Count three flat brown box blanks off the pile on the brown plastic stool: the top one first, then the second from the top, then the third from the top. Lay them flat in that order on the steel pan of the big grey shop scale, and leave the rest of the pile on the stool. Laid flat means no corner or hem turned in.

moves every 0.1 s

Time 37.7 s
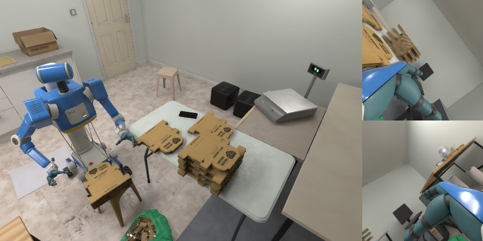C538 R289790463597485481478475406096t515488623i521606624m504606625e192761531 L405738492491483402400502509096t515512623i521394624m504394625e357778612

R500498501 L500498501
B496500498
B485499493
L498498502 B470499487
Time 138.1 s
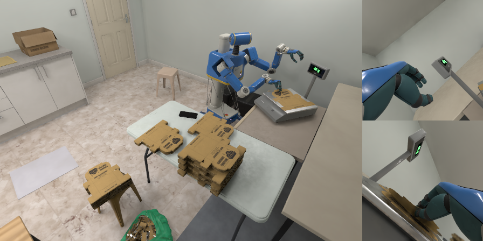C538 R746741677526556421517417447000t515537626i522547625m504548627e658751685 L787681716545569444457572554032t515477624i521430625m504430625e767738795

hold
R499497500
hold
hold
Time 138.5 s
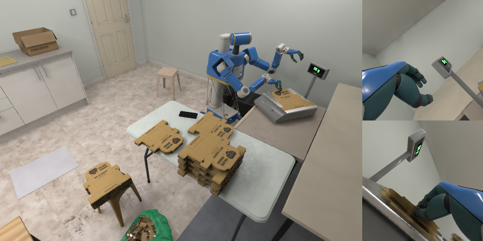C538 R746740677526556421517417447000t515537626i522547625m504548627e658751685 L787681716545569444457572554032t515477624i521430625m504430625e767738795

hold
R499496500t501513496i498495498m500497497
R499494500t500503498i499506501m500507499
R498492500t500491499i500517502m500516500
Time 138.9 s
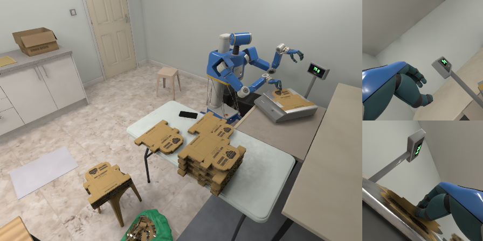C538 R746740677526556421517417447000t515537626i522547625m504549627e659751685 L787681716545569444457572554032t515477624i521430625m504430625e767738795

R498492501t500487499i500520501m500517500
R497492504t500487499i500519500m500513499
R496492508t500493500i500511499m500508499
R494492514
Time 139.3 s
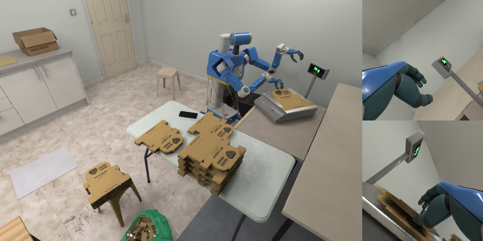C538 R745737678526556421517417447029t515524624i521569626m504568625e659750685 L787681716545569444457572554032t515477624i521430625m504430625e767738795

R493490518
R491485520501501501500
R488479518502501501500
R485469517505500502500e508498511
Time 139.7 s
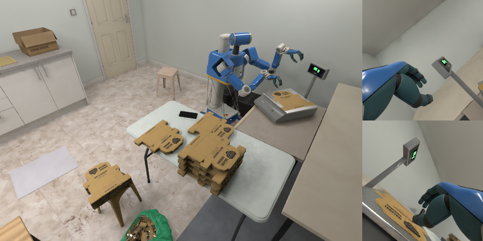C538 R743733685525557422518418446031t515523625i521570625m504570625e662749688 L787681716545569444457572554032t515477624i521430625m504430625e767738795

R482462514508500503500e509504520
R481461510509500503500e510506527
R483465505508500503500e510505527
R487472502507500502500e509502522
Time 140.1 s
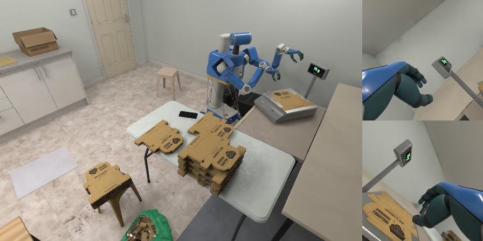C538 R736718690523567430521426436031t515523625i521570625m504570625e666751697 L787681716545569444457572554032t515477624i521430625m504430625e767738795

R490480501505501501500e507500517
R494489500e504499509
R497495500
R498498500500500500500
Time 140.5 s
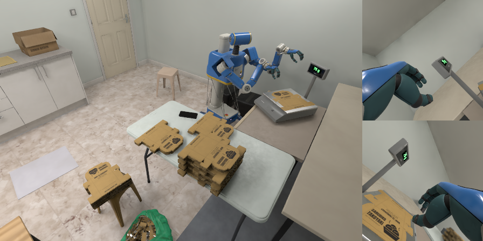C538 R733713691522571433521429433031t515523625i521570625m504570625e668751701 L787681716545569444457572554032t515477624i521430625m504430625e767738795

R499498500
hold
hold
hold
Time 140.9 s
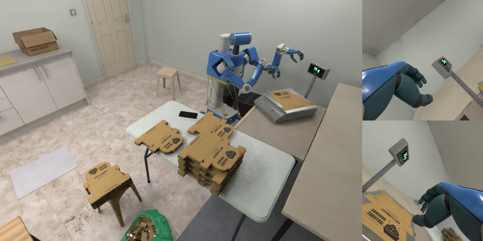C538 R733713691522571433522429433031t515523625i521570625m504570625e668751701 L787681716545569444457572554032t515477624i521430625m504430625e767738795

hold
hold
hold
hold
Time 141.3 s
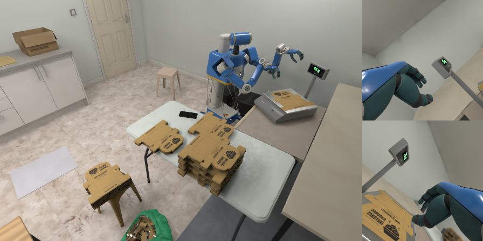C538 R733713691522571433522429433031t515523625i521570625m504570625e668751701 L787681716545569444457572554032t515477624i521430625m504430625e767738795

hold
hold
hold
hold
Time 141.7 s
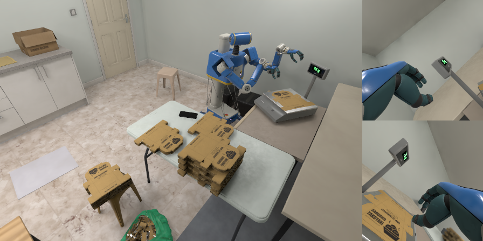C538 R733713691522571433522429433031t515523625i521570625m504570625e668751701 L787681716545569444457572554032t515477624i521430625m504430625e767738795

done
